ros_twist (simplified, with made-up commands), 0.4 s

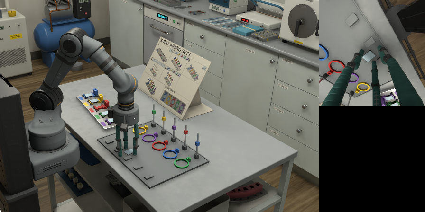R 333 -121 20, 0 -1 -100, -100 -8 0, 51. Base. Camera -405 -1285 951, 54 70 -47, 80 -60 2

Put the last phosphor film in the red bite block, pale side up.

twist: {linear: {x: -0.001, y: -0.002, z: 0.000}, angular: {x: 0.00, y: 0.00, z: 0.00}}
gripper: {position: 0.035}
cmd_vel: {linear: {x: 0.000, y: 0.000}, angular: {z: 0.000}}
